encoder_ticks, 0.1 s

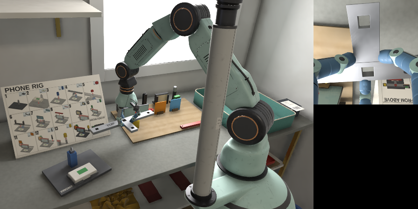R joints -26 35 101 -5 39 -35, 456 223 126, 1 -1 -100, 42 91 0, 39, tips 0 -24 144, 25 13 145, -27 15 146. Torso joints 308. Base. Camera -467 620 772, 75 -45 -48, -47 -88 8
1753,2445,3195,1994,2493,1645,39,0,-24,144,25,13,145,-27,15,146,308,0,0,2048

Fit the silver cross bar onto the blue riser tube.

1691,2456,3167,1994,2518,1689,24,0,-7,136,-6,3,128,8,-1,126,309,0,0,2048
